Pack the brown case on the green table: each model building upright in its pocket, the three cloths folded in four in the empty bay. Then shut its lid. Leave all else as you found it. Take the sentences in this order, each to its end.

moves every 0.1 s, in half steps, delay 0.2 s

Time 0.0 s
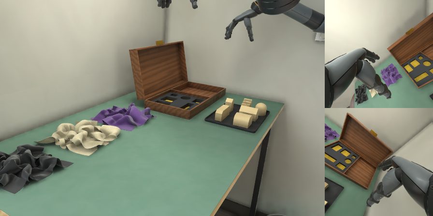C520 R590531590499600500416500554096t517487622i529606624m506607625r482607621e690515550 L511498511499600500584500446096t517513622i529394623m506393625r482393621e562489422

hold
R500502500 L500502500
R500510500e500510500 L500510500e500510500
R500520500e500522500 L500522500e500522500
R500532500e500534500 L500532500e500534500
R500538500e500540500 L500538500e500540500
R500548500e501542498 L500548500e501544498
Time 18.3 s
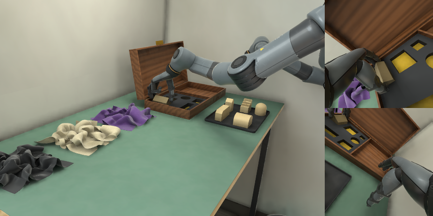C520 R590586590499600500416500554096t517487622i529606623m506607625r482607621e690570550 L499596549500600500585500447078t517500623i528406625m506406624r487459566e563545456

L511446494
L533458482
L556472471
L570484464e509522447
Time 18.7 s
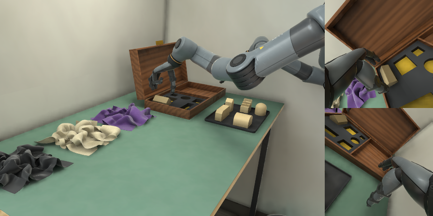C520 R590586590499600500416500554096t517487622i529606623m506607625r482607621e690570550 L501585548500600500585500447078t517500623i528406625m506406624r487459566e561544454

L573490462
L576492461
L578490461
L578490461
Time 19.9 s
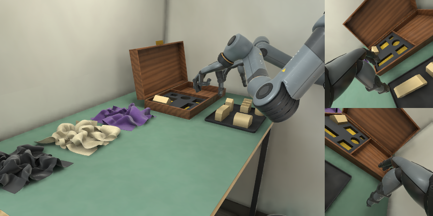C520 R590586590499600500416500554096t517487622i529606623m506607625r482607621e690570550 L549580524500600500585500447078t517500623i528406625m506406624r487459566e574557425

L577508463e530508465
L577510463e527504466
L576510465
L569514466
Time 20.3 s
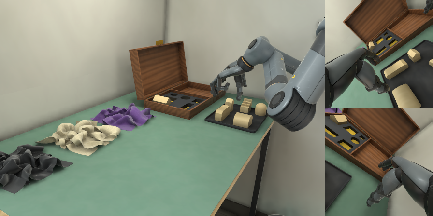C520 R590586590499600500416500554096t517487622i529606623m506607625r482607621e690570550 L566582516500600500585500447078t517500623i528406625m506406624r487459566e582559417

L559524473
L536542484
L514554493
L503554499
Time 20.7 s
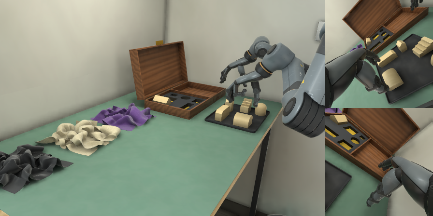C520 R590586590499600500416500554096t517487622i529606623m506607625r482607621e690570550 L581587510500600500585500447078t517500623i528406625m506406624r487459566e589560410

L500548500e502496490
L500536500e499496493
L500526500e500498496
L500514500
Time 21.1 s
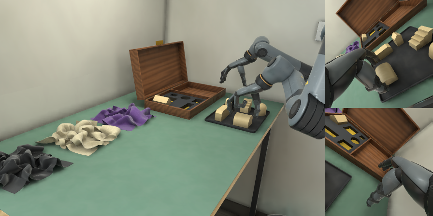C520 R590586590499600500416500554096t517487622i529606623m506607625r482607621e690570550 L581598509500600499585500447078t517500623i528406625m506406624r487459566e591560407

L500504500
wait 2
Lt500493500i499506500m500506500
Lt500487500i499512500m500511500
Lt500487500i499512500m500512500
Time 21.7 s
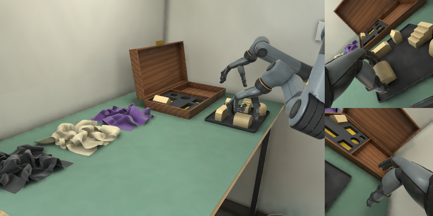C520 R590586590499600500416500554096t517487622i529606624m506607625r482607621e690570550 L581600509500600499585500447078t517500623i528406625m506406624r487459566e591560407

Lt500488500i499512500m500512500
Lt500499500i500501500m500499500
Lt500492500i500502500m500501500r500500499
Lt501485499i500504500m500503499r500500497
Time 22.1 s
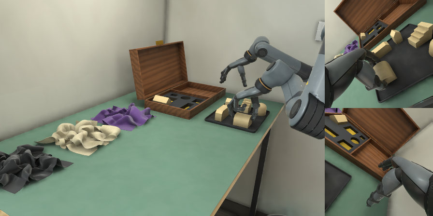C520 R590586590499600500416500554096t517487622i529606623m506607625r482607621e690570550 L581600509500600499585500447057t517490623i527417625m506417625r487459566e591560407

Lt501484499i500507500m500506499
Lt501484498i499510499m500509498r500500497
Lr500500497
hold
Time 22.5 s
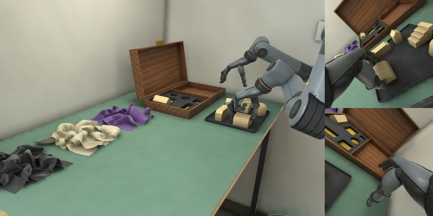C520 R590586590499600500416500554096t517487622i529606623m506607625r482607621e690570550 L581600509500600499585500447055t517488624i527416625m506416625r487459564e591560407

Lm500508499r500500497
hold
L500494500t502483498r500499497
L500484500
L500474500
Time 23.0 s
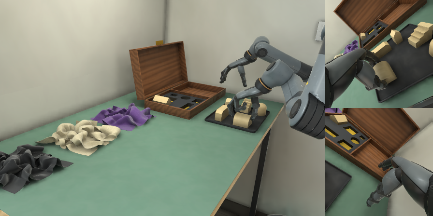C520 R590586590499600500416500554096t517487622i529606624m506607625r482607621e690570550 L581600509500600499585500447055t516489623i527417625m506417624r487459560e591560407

L500464500r500499498
L500452500
L500442500
L491442505e484502521
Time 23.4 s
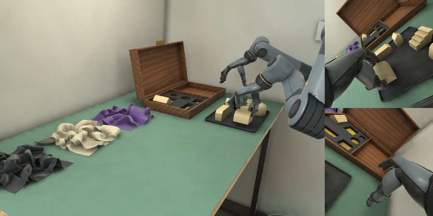C520 R590586590499600500416500554096t517487622i529606623m506607625r482607621e690570550 L581595509500600500585500447055t517489623i527417625m506417624r487458558e591560407

L477450516e477502531
L460464530e473504538
L445482542e471504544
L437494550e469500547
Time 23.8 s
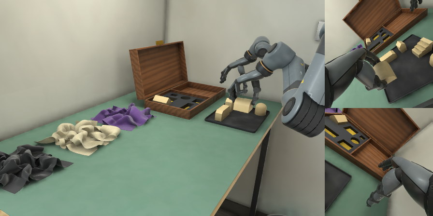C520 R590586590499600500416499554096t517487622i529606624m506607625r482607621e690570550 L579583511500600500585500447055t517489623i527417625m506417624r486458556e588560412

L434496551e470496545
L435494549e471494544
L435494549e471492544
L435496549e471490544
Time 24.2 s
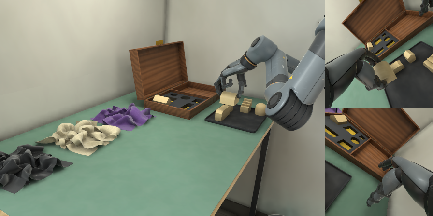C520 R590586590499600500416500554096t517487622i529606624m506607625r482607621e690570550 L566581521501600499585499447055t517489623i527417625m506417624r486458556e581561422

L434496551e471488544
L434496551e472486545
L434496551e474484545
L434498551e474482545
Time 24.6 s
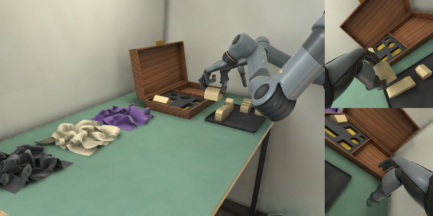C520 R590586590499600500416500554096t517487622i529606623m506607625r482607621e690570550 L551580532501600499585499447055t517489623i527417625m506417624r486458556e575558432

L434502551e477480544
L436504552e480478548
L436504552e481476549
L436504552e483474550
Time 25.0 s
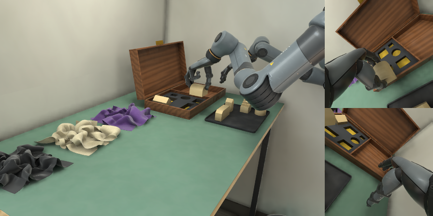C520 R590586590499600500416500554096t517487622i529606623m506607625r482607621e690570550 L537580543501600499585499447055t517489623i527417625m506417624r486458556e569554443

L436506552e484472552
L436506552
L436506552
L443510546
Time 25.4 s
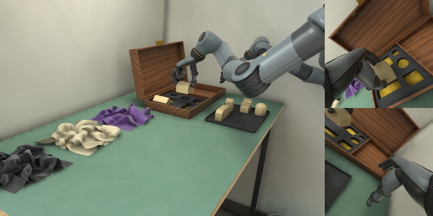C520 R590586590499600500416499554096t517487622i529606623m506607625r482607621e690570550 L523581554501600499585499447055t517489623i527417625m506417624r486458556e565548455

L454520536501500503500
L469530523
L483536512
L494536504
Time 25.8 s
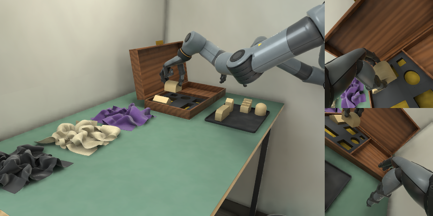C520 R590586590499600500416500554096t517487622i529606624m506607625r482607621e690570550 L510583564501600499585499448055t517489623i527417625m506417624r486458556e564541467

L497530501
L498520499
hold
hold
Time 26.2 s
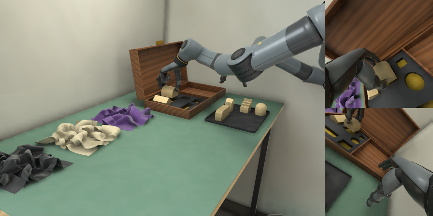C520 R590586590499600500416500554096t517487622i529606623m506607625r482607621e690570550 L508590566500600500585499447055t517489623i527417625m506417624r486458556e565541470

hold
L500500500
L497502501
L497504501
L500506500
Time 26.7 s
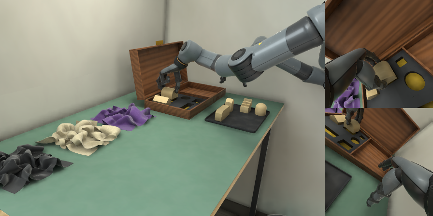C520 R590586590499600500416500554096t517487622i529606623m506607625r482607621e690570550 L508592566500600500585500448055t517489623i527417625m506417624r486458556e566542470

L500506500
L500506500
L500506500
L500508500
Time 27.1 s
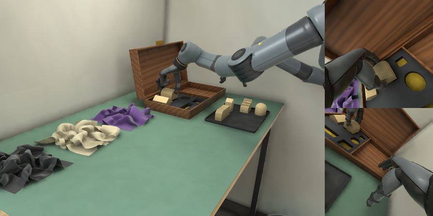C520 R590586590499600500416500554096t517487622i529606624m506607625r482607621e690570550 L507593566500600500585500448055t517489623i527417625m506417624r486458556e566542471

L500508500
L500506500
L500506500
L500506500
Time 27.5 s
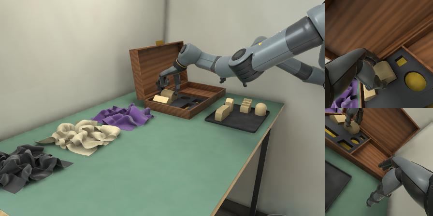C520 R590586590499600500416500554096t517487622i529606623m506607625r482607621e690570550 L507595566500600500585500447055t517489623i527417625m506417624r486458556e566542471

L501506498
L501508498
L500508500
L500506500
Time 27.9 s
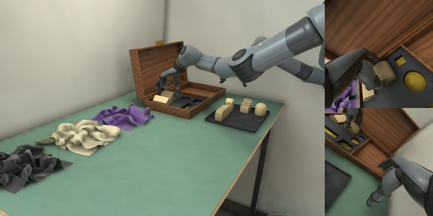C520 R590586590499600500416500554096t517487622i529606624m506607625r482607621e690570550 L507596566500600500585500447055t517489623i527417625m506417624r486458556e567542471

L500504500
L500506500
L500506500
L500504500
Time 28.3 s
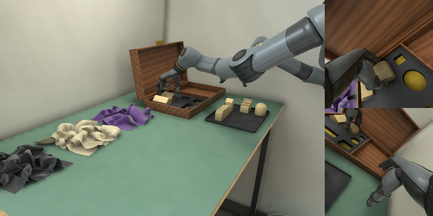C520 R590586590499600500416500554096t517487622i529606623m506607625r482607621e690570550 L507598566500600500585500447055t517489623i527417625m506417624r486458556e567543472

L500504500t503483498
hold
hold
Lt501492500i500504500m500504500
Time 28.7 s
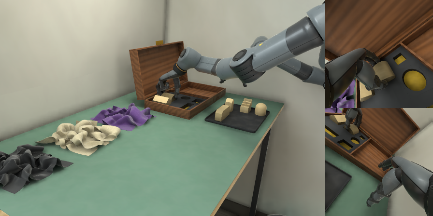C520 R590586590499600500416500554096t517487622i529606623m506607625r482607621e690570550 L507599566500600500585500447055t517489623i527417625m506417624r486458556e567543472

R500500500 Lt499500500i500501500m500501500
L503502499t500501500i500499500m500499500
Lt500501500i500498500m500498500
Lt500502500i500498500m500498500
Lt500503500i500497500m500497500
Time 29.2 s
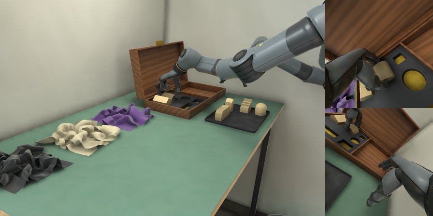C520 R590586590499600500416500554096t517487622i529606624m506607625r482607621e690570550 L507599566500600500585500447058t517490623i527416625m506416625r486458556e568543472

Lt500504500i500497500m500496500
Lm500498500r500501504
Lr500502506
Lr500502508
L500498500
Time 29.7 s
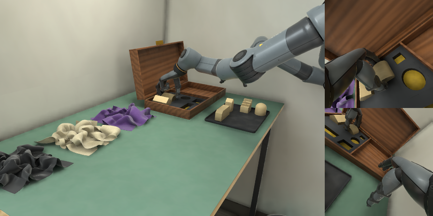C520 R590586590499600500416500554096t517487622i529606623m506607625r482607621e690570550 L508599566500600500585500447066t517494624i527412625m506412625r487458557e568543472

Lr500500504
hold
hold
Lr500500501
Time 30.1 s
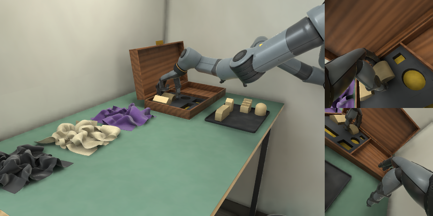C520 R590586590499600500416500554096t517487622i529606623m506607625r482607621e690570550 L508599566500600500585500447066t517495624i527412625m506412625r487460565e568543472

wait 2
L500488500
L500476500
L500464500
L502454496e484490488
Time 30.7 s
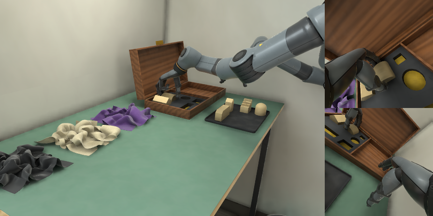C520 R590586590499600500416500554096t517487622i529606623m506607625r482607621e690570550 L507597566500600500585500448066t517495624i527412625m506412625r487460567e567543471

L511450492
L521452483
L540468470
L557484458
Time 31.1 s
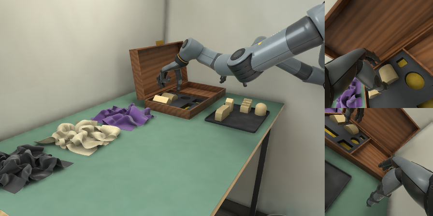C520 R590586590499600500416500554096t517487622i529606624m506607625r482607621e690570550 L509588565500600500585500447066t517495624i527412625m506412625r487460567e565541469

L567494452
L567496452
L567496452e512528446
L569496451e514524447
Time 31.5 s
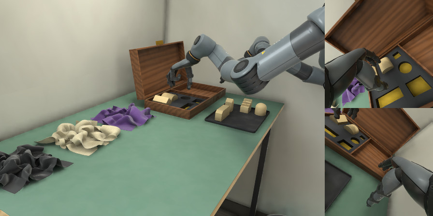C520 R590586590499600500416500554096t517487622i529606623m506607625r482607621e690570550 L521584556500600500585501448066t517495624i527412625m506412625r487460567e566548458

L569498453
L569502453
L569506453
L569508453
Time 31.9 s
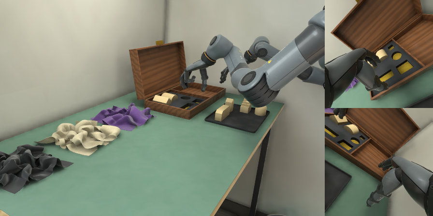C520 R590586590499600500416500554096t517487622i529606623m506607625r482607621e690570550 L536583546499600500585501447066t517495624i527412625m506412625r487460567e569554446

L569510453
L570510455e525516456
L570510455e524512458
L566514458e526512459
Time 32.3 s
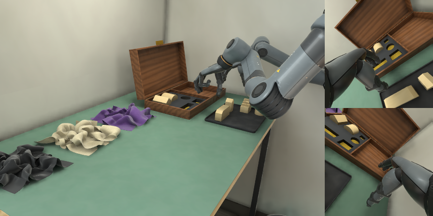C520 R590586590499600500416500554096t517487622i529606623m506607625r482607621e690570550 L551585535500600500585500447066t517495624i527412625m506412625r487460567e575559436

L550530468
L531544481
L512550493501500498500
L504550497
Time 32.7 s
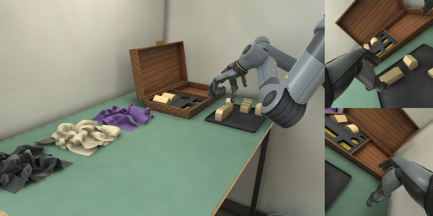C520 R590586589499600500416500554096t517487622i529606623m506607625r482607621e690570550 L563590528500600500585500447066t517495624i527412625m506412625r487460567e581562427

L500540500
L500528500
L502514501
hold
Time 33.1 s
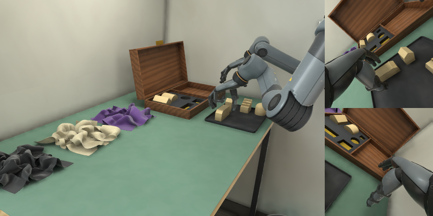C520 R590586590499600500416500554096t517487622i529606623m506607625r482607621e690570550 L564599527500600500585500447066t517495624i527412625m506412625r487460567e584563424

L500500500
hold
Lt500497500i500503500m500503500
L500500500t500491500i499509500m500508500
Lt500488500i499512500m500512500
Lt500488500i499512500m500512500
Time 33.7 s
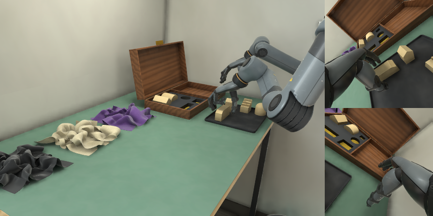C520 R590586590499600500416500554096t517487622i529606623m506607625r482607621e690570550 L564600527500600500585500447065t517494624i527413625m506413625r487460567e584563424

Lt500490500i499512500m500512500
Lt500491500i499512500m500512500
Lt500491500i499512500m500512500
Lt500490500i499506500m500505500
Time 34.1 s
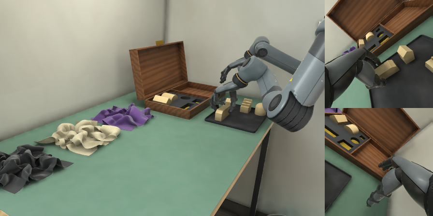C520 R590586590499600500416500554096t517487622i529606623m506607625r482607621e690570550 L564600527500600500585500447038t517481624i526427625m506427625r487460567e584563424

Lt500501500i500501500m500501500
Lt501495498i500503498m500502498r500500499
Lt501489497i499507498m500506497r500500497
Lt501484496i499508498m500507497
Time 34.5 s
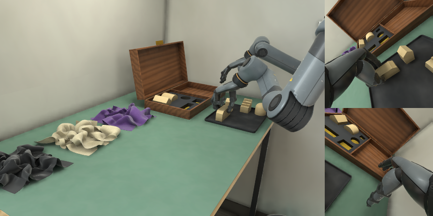C520 R590586590499600500416500554096t517487622i529606624m506607625r482607621e690570550 L564600527500600500585500447026t517477624i525434625m506434625r487460567e584563424

Lr500500497
Lt501484496i499509498m500508498r500500497
Lt502484496r500500497
Lr500500497
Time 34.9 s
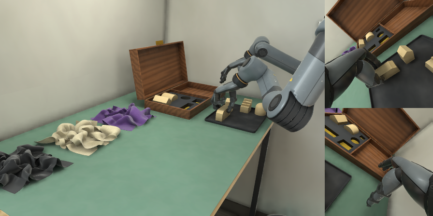C520 R590586590499600500416500554096t517487622i529606623m506607625r482607621e690570550 L564600527500600500585500447023t516475623i525436625m506435624r487460563e584563424

hold
L500498500m500508497r500499497
L500490500
L500476500
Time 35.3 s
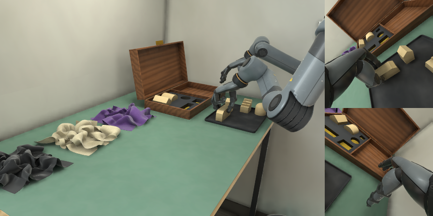C520 R590586590499600500416500554096t517487622i529606623m506607625r482607621e690570550 L564600527500600500585500447023t517475623i525436625m506436625r487460560e584563424

L500462500r500499498e488494507
L500450500
L496440500
L489440504
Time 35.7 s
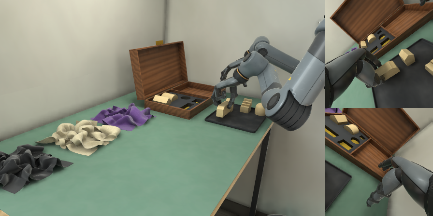C520 R590586590499600500416500554096t517487622i529606623m506607625r482607621e690570550 L564594527500600500585500447023t517475623i525436625m506436625r487458557e583562424

L470458512
L451480519
L437494521
L432500523e470484521
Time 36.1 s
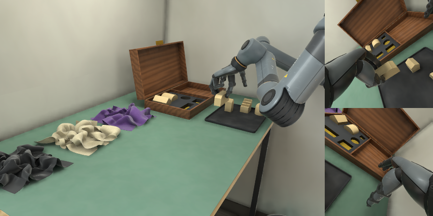C520 R590586590499600500416499554096t517487622i529606624m506607625r482607621e690570550 L560584529500600500585500447023t517475623i525436625m506436625r487458556e580561428

L431500525e469482523
L431498525e473482525
L433500526
L433500526
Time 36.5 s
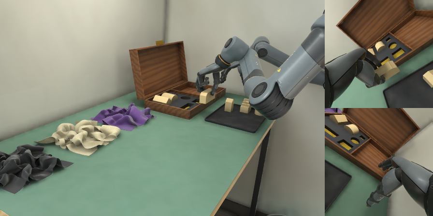C520 R590586590499600500416500554096t517487622i529606623m506607625r482607621e690570550 L545584534501600500585499447023t517475623i525436625m506436625r487458556e574558433

L433502524
L441508521499500502500
L460522514
L479532508
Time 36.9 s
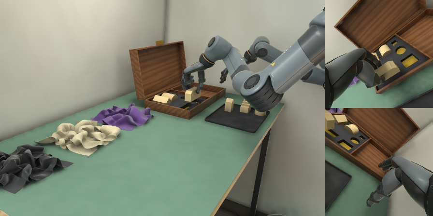C520 R590586590499600500416500554096t517487622i529606623m506607625r482607621e690570550 L530584539501600500585499447023t517475623i525436625m506436625r487458556e569555439

L493534501
L500526500
L502514501
hold
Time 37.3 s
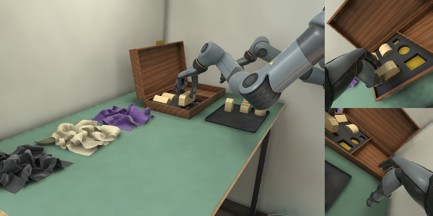C520 R590586590499600500416500554096t517487622i529606623m506607625r482607621e690570550 L526590541500600499585500447023t517475623i525436625m506436625r487458556e569554441

hold
hold
L501500498
L500502500502500501500
L499502502
